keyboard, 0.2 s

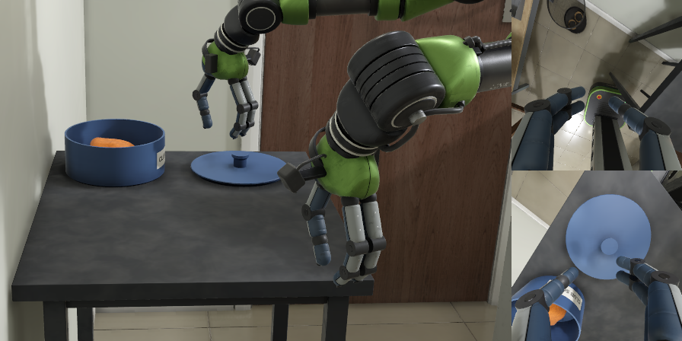R -41 435 1473, 0 100 1, 79 0 -61, 54, tips 0 -36 146, 12 36 147, -12 35 147. L 108 411 868, 0 100 0, -50 0 87, 33, tips 0 26 145, 12 -24 146, -12 -24 147. Base. Camera 523, 1 33 94, 100 -4 0

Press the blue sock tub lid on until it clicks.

R> d16 f8 w2 x10 thumb 0 4 -1 index 0 -3 0 middle 0 -2 0
